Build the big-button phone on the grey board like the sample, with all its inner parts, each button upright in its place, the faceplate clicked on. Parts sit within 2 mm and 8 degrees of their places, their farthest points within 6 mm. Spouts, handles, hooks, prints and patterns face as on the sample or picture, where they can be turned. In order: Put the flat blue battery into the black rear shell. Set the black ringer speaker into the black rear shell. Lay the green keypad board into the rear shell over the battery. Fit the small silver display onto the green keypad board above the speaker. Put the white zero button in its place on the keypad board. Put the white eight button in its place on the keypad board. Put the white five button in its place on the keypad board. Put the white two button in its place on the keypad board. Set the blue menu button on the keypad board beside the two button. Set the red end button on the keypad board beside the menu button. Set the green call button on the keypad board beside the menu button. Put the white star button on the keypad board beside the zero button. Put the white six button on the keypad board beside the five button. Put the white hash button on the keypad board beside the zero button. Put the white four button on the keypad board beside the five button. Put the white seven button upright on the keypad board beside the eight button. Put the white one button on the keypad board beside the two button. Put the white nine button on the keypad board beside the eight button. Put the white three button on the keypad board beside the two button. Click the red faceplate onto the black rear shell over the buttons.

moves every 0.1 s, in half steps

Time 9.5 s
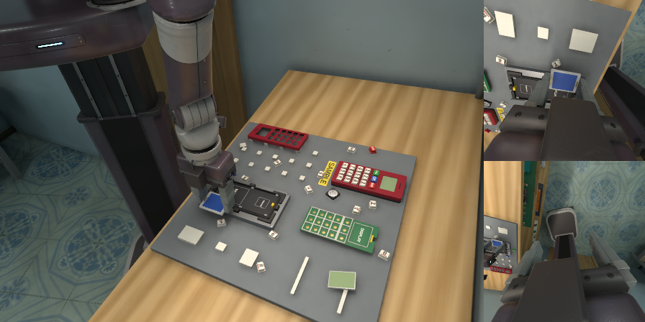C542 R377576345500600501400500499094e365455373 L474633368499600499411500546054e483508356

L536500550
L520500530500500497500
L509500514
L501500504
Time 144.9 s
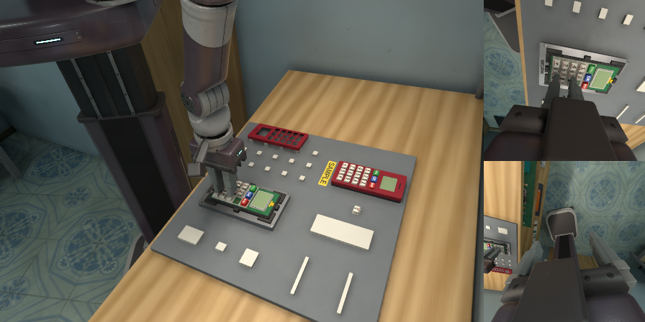C542 R377576344500600501400500499094e365456373 L479632373500600500589500454020e489507362

L572498487
L595498483500502500500
L610498482
L614498481
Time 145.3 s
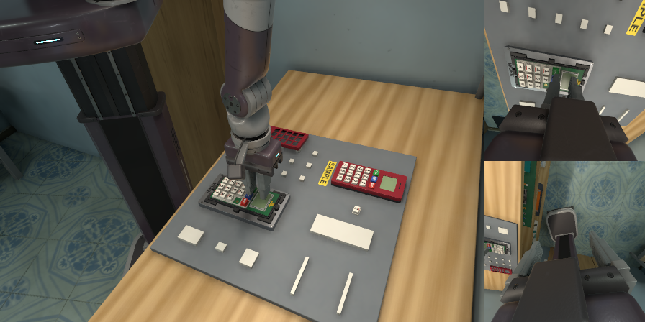C542 R377576344500600500400500499094e365456373 L498632370500600500588500453020e499505369

L611498478499502498500
L611498478
L611496478499502498500
L610496482
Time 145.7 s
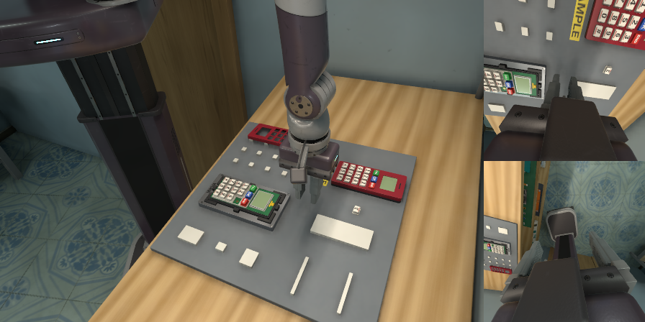C542 R377576344500600500400500499094e365456373 L519632365500600500588500452020e506507375

L602498483502502499500
L584498485
L559498490
L535496495
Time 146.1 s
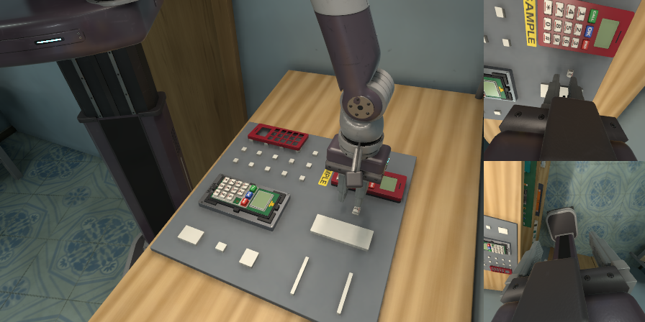C542 R377576344500600500400500499094e365456373 L540632361499600501587501451020e511514377

L514496499
L503498500
hold
hold
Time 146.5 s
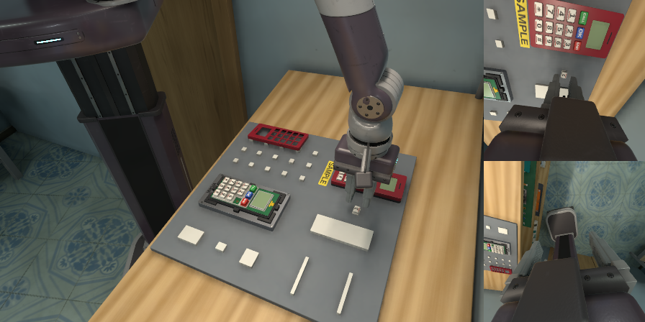C542 R377576345500600500400500499094e365456373 L543632361500600501587500451020e511515377

hold
L497508500
L496518501
L497526503
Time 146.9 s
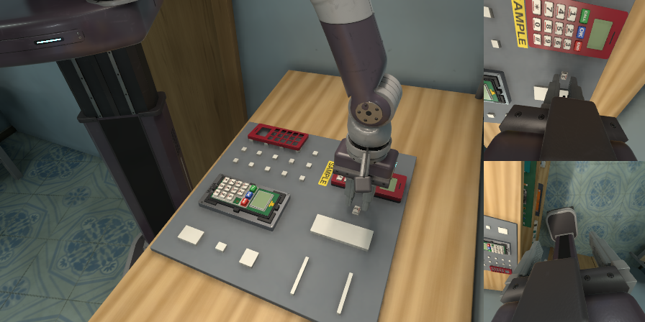C542 R377576345500600500400500499094e365456373 L542635361500600501587500451020e511517377

L497528503
L498520501
L498508501
L498502501
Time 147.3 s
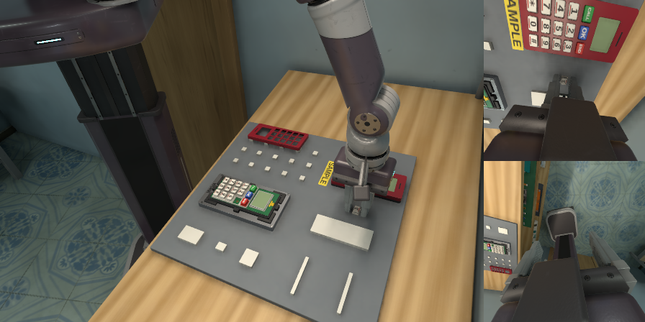C542 R377576344500600500400500499094e365456373 L542639361500600501587500451020e511522377

hold
hold
L498496501499500498488
hold
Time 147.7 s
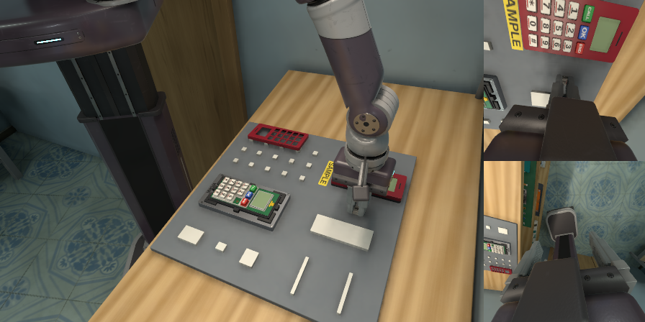C542 R377576344500600500400500499094e365456373 L542639360501600500587500451010e511522377

hold
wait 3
L497484503
L497468503500502500500
L491458502500510500500
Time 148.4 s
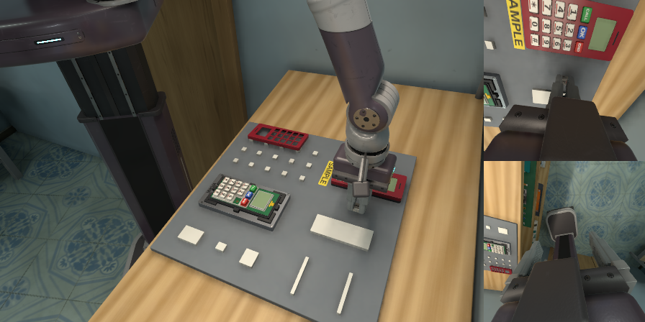C542 R377576344500600501400500499094e365456373 L542637360501600500587499451010e511518377

L483458504500524500500
L464472507500552500500
L444488510501580502500
L432496509501598502500
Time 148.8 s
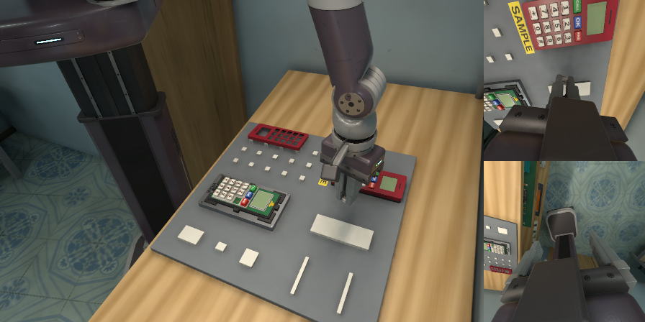C542 R377576345500600501400500499094e365456373 L535631362501600500564500423010e509510376

L428498510500606503500
L424498511498612501500
L426498512500610500500
L426498512500610500500
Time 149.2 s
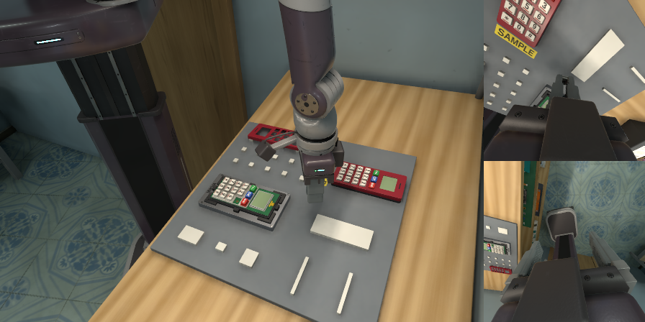C542 R377576345500600501400500499094e365456373 L520631364501600500490500401010e505506373

L425498510501610502500
Re498500501 L424498511501612502500e484492474
Re497500503 L424498511500612500500e487494469
L425498513500610500500
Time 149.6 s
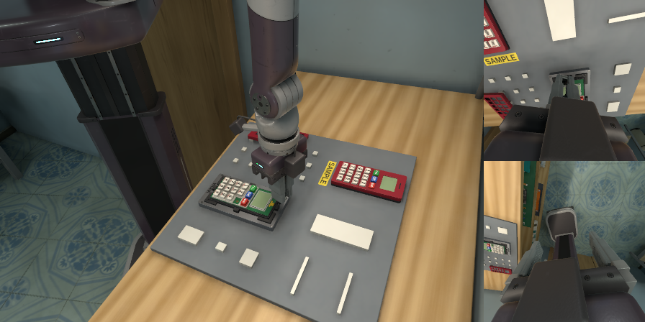C542 R377576345500600501400500499094e365456373 L504630365500600500420500439010e500503368

L426500514500610500500
L429498512500608500500
L431498511500602500500
L442498509501584502500
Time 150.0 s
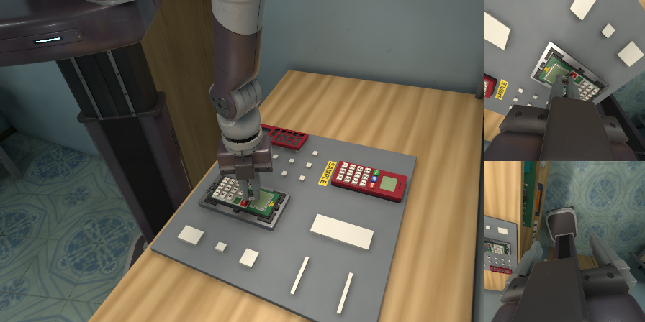C542 R377576345500600501400500499094e365456373 L490631368501600500401501513010e494504363

L455500509500566503500
L471504506498542501500
L485506504500520500500
L494508502500506500500
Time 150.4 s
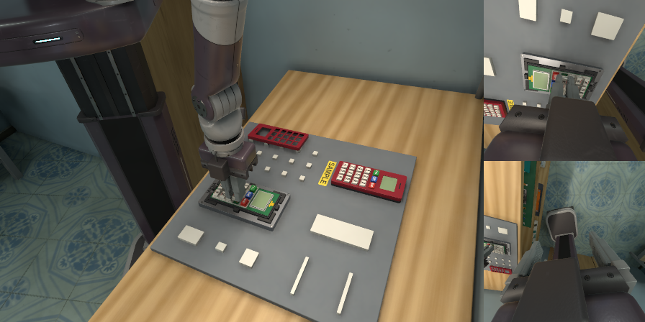C542 R377576345500600500400500499094e365456373 L483632369500600500411500545010e490506360

L498508501
hold
L498500501
hold
hold
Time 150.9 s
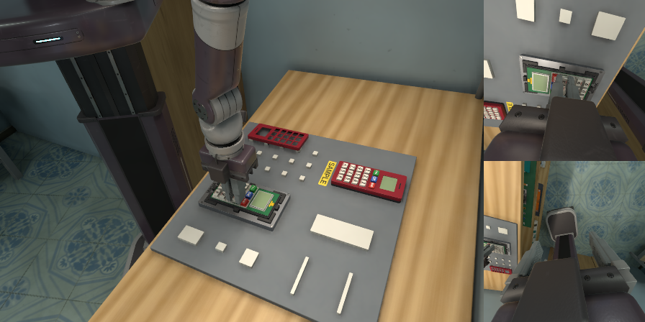C542 R377576345500600500400500499094e365456373 L483633369500600500411500546010e491507360

L500500503
hold
L498500501
L498500501
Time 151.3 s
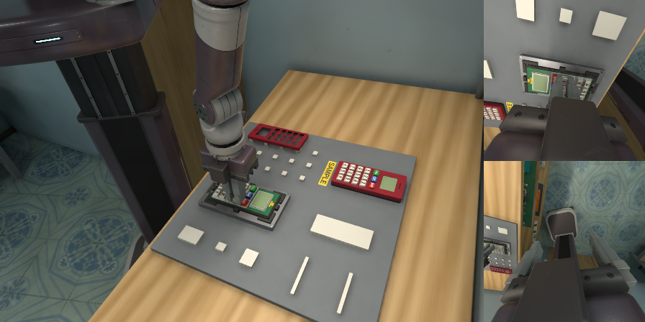C542 R377576345500600500400500499094e365456373 L483633369500600500411500545010e491507360

hold
L497500503
hold
L497500503500502500500
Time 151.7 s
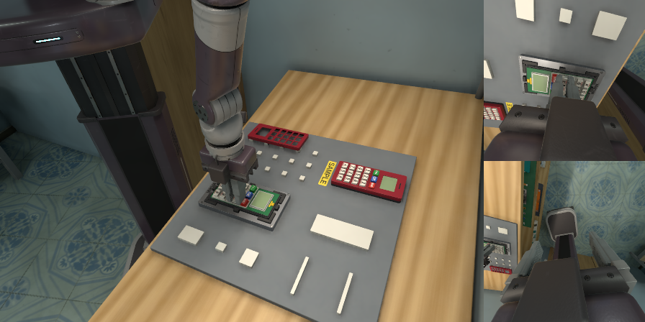C542 R377576345500600500400500499094e365456373 L483634369500600500411500545010e491508360

hold
hold
L498500501500500500505
hold
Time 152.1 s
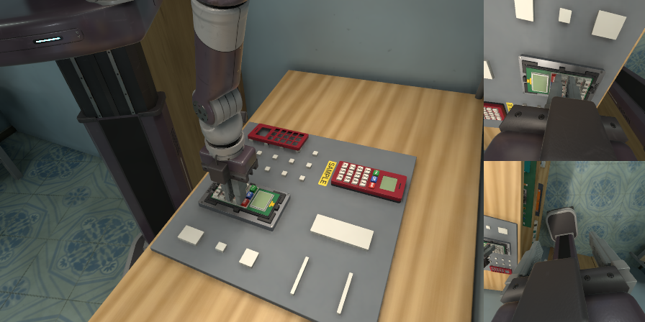C542 R377576345500600500400500499094e365456373 L483633369500600500411500546015e491508360

L498500501
hold
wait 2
L498494501
L498490504500498500540
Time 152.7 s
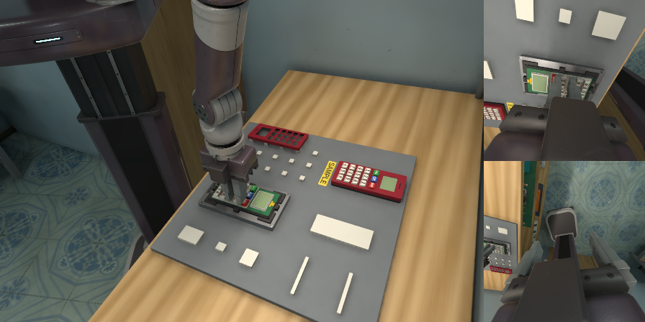C542 R377576344500600501400500499094e365456373 L483633369500600500411500546016e491507360

L502490512500492500540
L508494525500482500540
L521498553500460500521
L534498581500436500500
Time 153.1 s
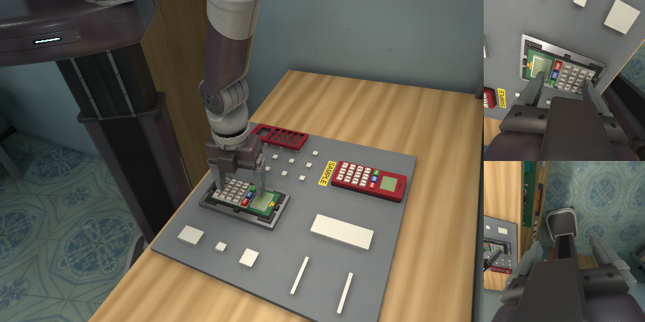C542 R377576344500600501400500499094e365456373 L487632376500600500403500526077e495507365

L542498600500420500500
L546498612500412500500
L547498617502408499500
L547498617502408499500
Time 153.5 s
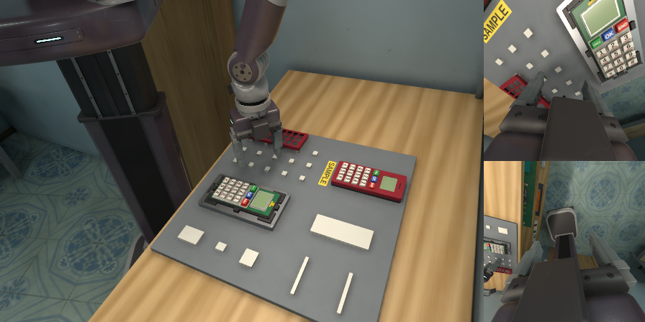C542 R377576345500600501400500499094e365456373 L497632399499600499407499463077e511507392

L548498614502410499500
L542498608502414499500
L537498589500428500500
L529500569495444504500
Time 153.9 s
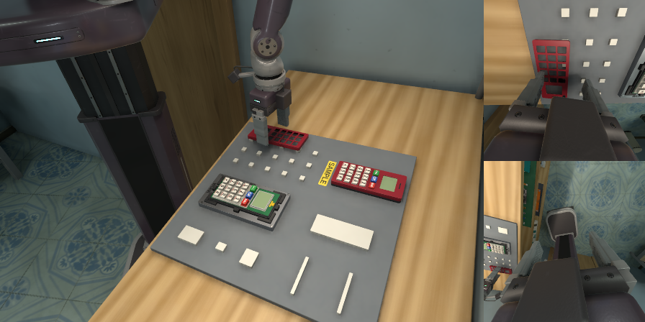C542 R377576345500600500400500499094e365456373 L505632418500600498438498422077e515506420

L519500542491466505500
L509498521488484505500
L502498509493494504500
hold
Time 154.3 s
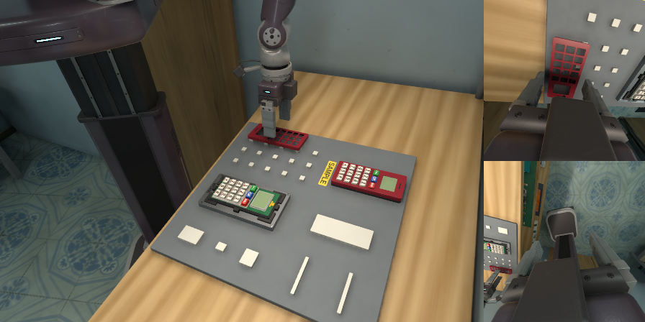C542 R377576345500600500400500499094e365456373 L508632424497600491452490413077e516506431

hold
hold
hold
hold
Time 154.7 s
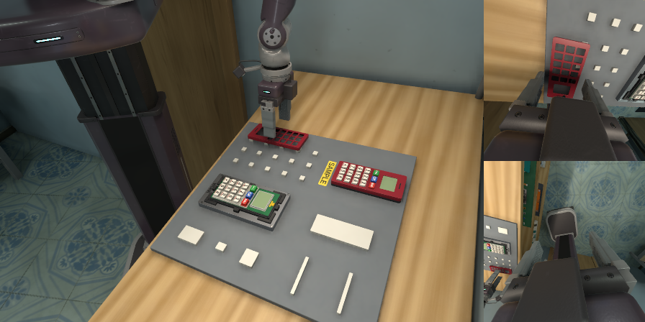C542 R377576345500600500400500499094e365456373 L508632424497600491452491413077e516506431

L499508498
L497518497
L496526495
L497526497
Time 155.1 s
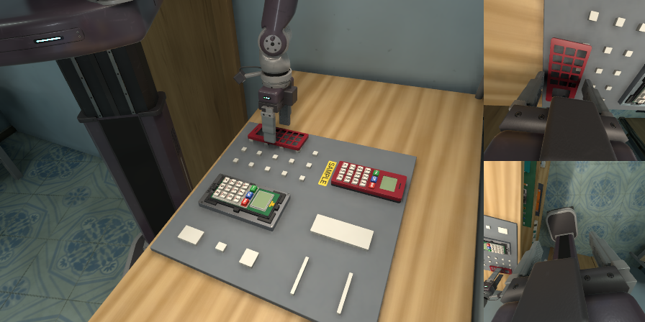C542 R377576345500600500400500499094e365456373 L508637424497600491452490413077e516509430

L496520498
L497510500
hold
hold
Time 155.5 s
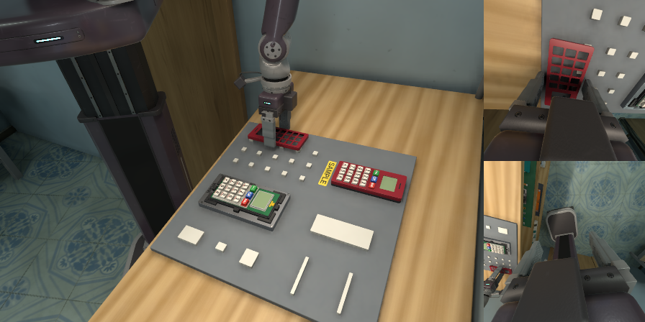C542 R377576345500600500400500499094e365456373 L508639424497600491452491413077e516513430

L498498501500500500480
hold
hold
L499498498
hold
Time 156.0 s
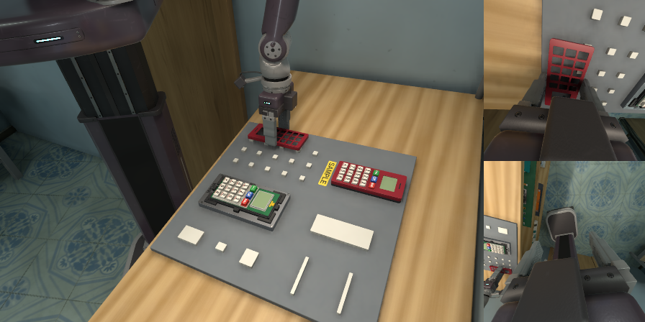C542 R377576345500600500400500499094e365456373 L508639424497600491452490413066e516513430

hold
hold
L497484500
L497470500502502499500
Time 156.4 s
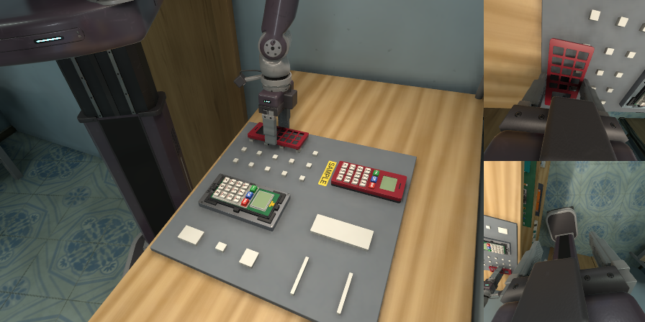C542 R377576345500600500400500499094e365456373 L508638423497600491452490413066e516511430

L496462495507510496500
L491464486513524494500
L484476469512554493500
Re498500501 L479492453507580496500e504496432
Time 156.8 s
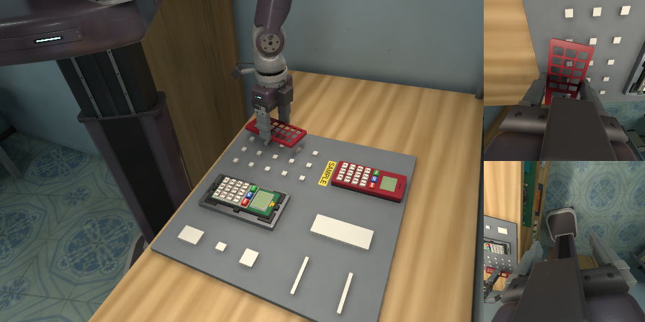C542 R377576345500600500400500499094e365456373 L506631419500600499430499429066e513505422

L477498444503598497500
L476500440500608500500
L475500438498610501500
L473498439498610501500
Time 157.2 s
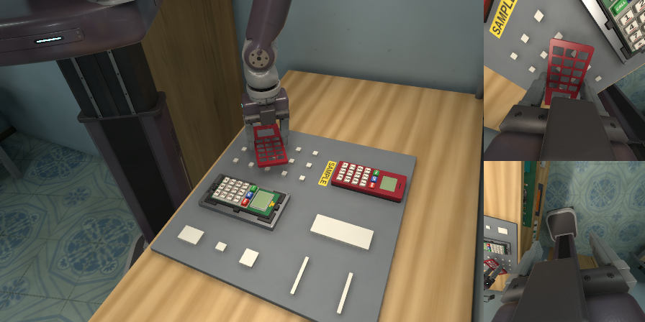C542 R377576345500600500400500499094e365456374 L502632407500600501401500490066e513506405

L473498439497610500500
L472498438497612500500
L473498436499612498500
L475498438500610500500
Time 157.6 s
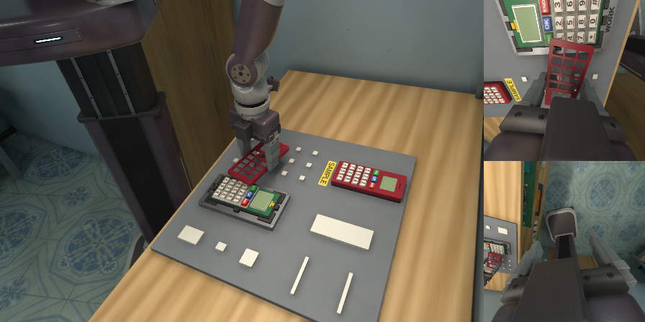C542 R377576345500600500400500499094e365456374 L495631392501600501432500573066e509506388

L475498438498610501500
L474498441498610501500
L474498441498608501500
L477498444498600501500
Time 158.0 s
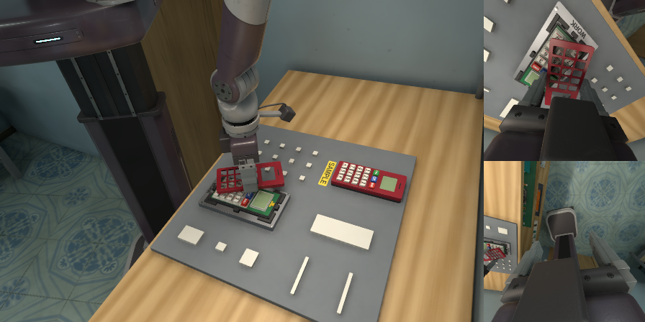C542 R377576345500600500400500499094e365456374 L490631379500600501504499600066e500506373

L482498453498584501500
L486500465497564500500
L491504479496540501500
L494508492496520501500
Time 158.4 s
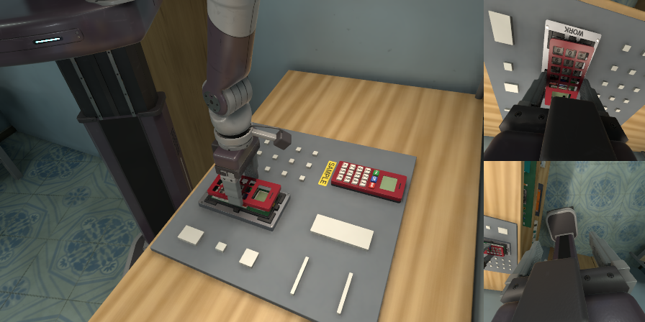C542 R377576344500600501400500499094e365456374 L487632372500600499544501590066e494506366

L497508500
L498508501
L498504501500500500500
L498500501
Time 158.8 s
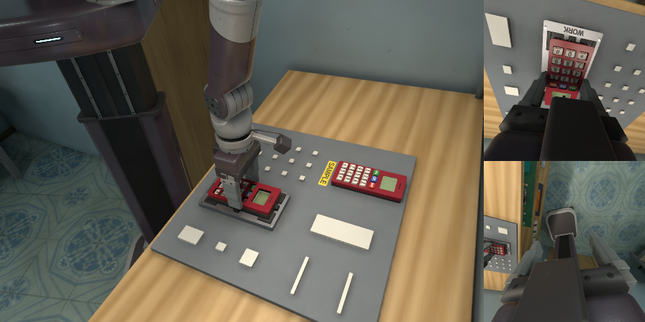C542 R377576345500600501400500499094e365456374 L487634372500600499546501589066e495508366

hold
hold
L497500503
L497502503
L498504501
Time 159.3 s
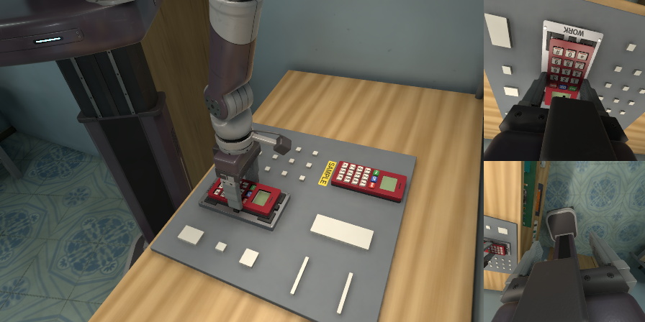C542 R377576345500600501400500499094e365456374 L487635372500600499546501589066e495508366

L498504501
L498504501
L497506503
hold
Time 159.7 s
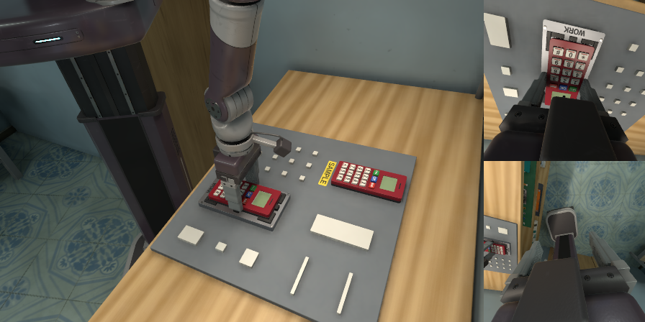C542 R377576344500600501400500499094e365456374 L487635372500600499546501589066e495509366

hold
L497506503
L497510503
L497514503
L497516503
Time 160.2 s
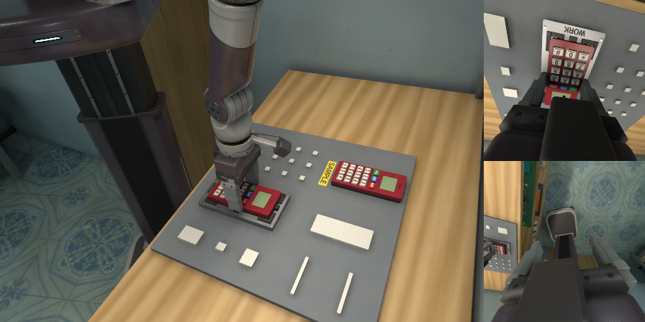C542 R377576345500600500400500499094e365456373 L487636372500600499546501589066e495510365

hold
hold
L498506504
L498498504
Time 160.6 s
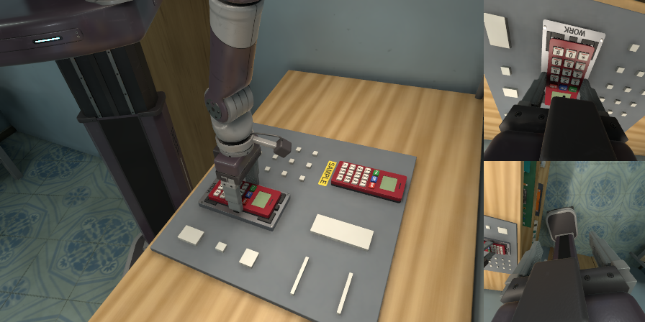C542 R377576345500600500400500499094e365456373 L487636372500600499546501589066e495510366

L497496503
L497494503
hold
L500494503
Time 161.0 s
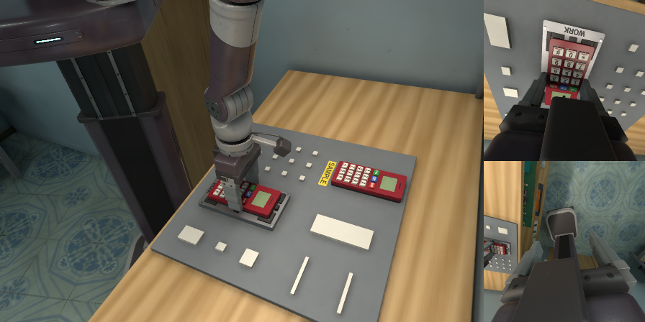C542 R377576344500600500400500499094e365456374 L487635372500600499546501589066e495509365

hold
hold
L498498501
L498502501
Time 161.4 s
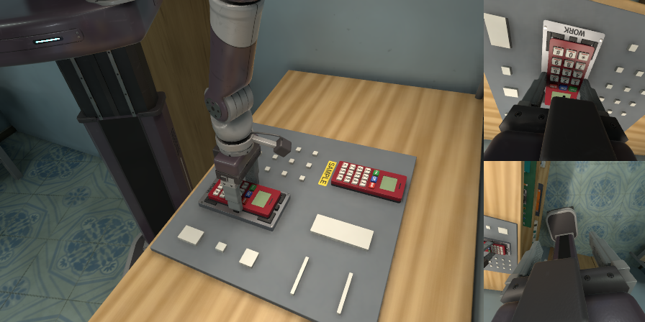C542 R377576344500600501400500499094e365456374 L487635372500600499546501589066e495509366

hold
hold
hold
L500500503500500500512
hold
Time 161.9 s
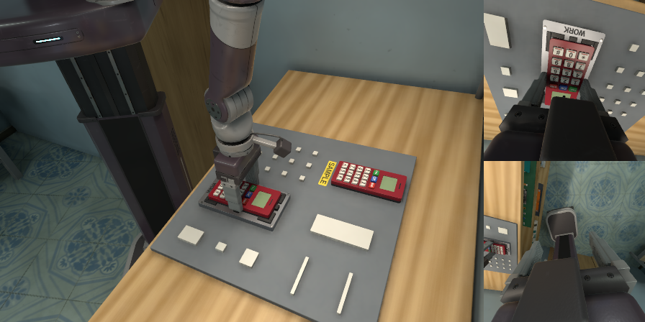C542 R377576344500600501400500499094e365456374 L487636372500600499546501589071e495510366

hold
L497498503
L497492503
L497484503
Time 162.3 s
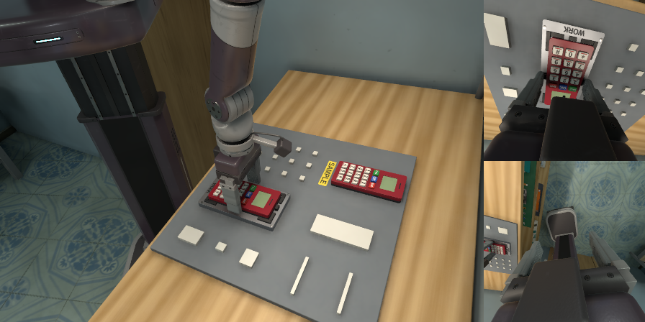C542 R377576344500600501400500499094e365456374 L487635372500600499546501589078e495509366

L495466504500500500516
L494442505
L483422517
L466414531
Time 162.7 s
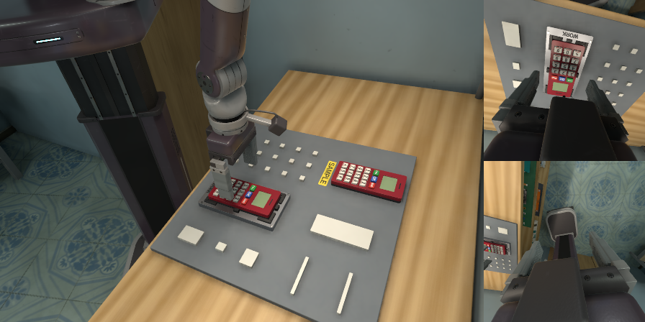C542 R377576344500600501400500499094e365456374 L486625374500600499546501589094e493498367

L456418541
L455428543
L464448535
L477470522
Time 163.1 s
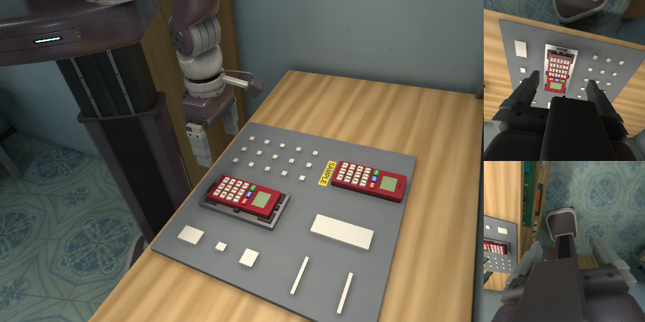C542 R377576345500600501400500499094e365456374 L477609382500600499546501589094e489485371

L488488510
Re504496492 L495496504e496498498
Re502496493 Le502500496
hold
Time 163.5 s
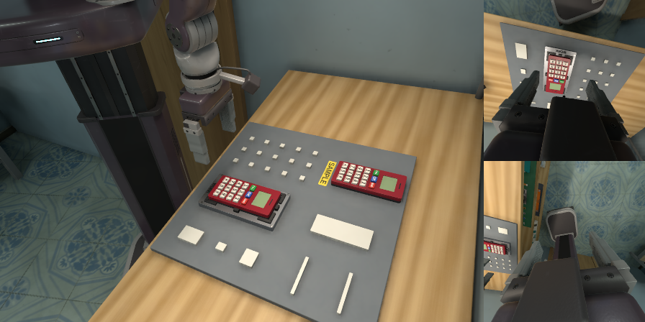C542 R377576344500600500400500499094e365455373 L476609382500600499546501589094e489484371

hold
hold
hold
hold
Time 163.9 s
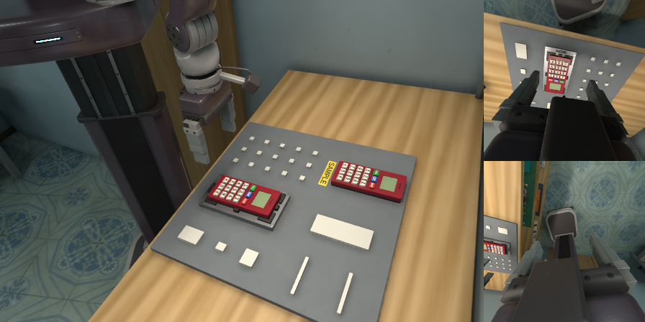C542 R377576345500600500400500499094e365455373 L476608382500600499546501589094e489484371

hold
hold
hold
hold
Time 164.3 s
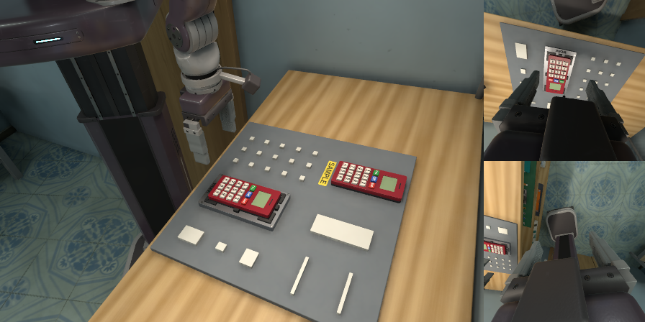C542 R377576344500600501400500499094e365455373 L476609382500600499546501589094e489484371

hold
hold
hold
hold
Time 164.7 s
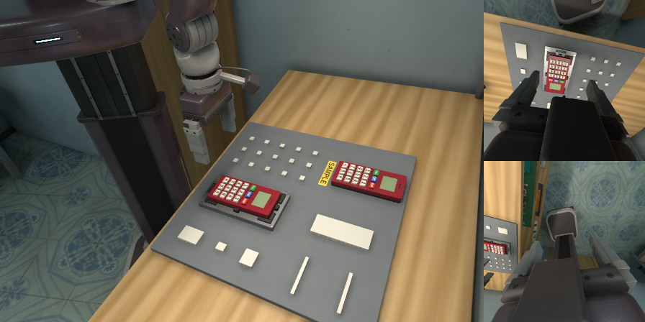C542 R377576345500600500400500499094e365455373 L476609382500600499546501589094e489484371

done
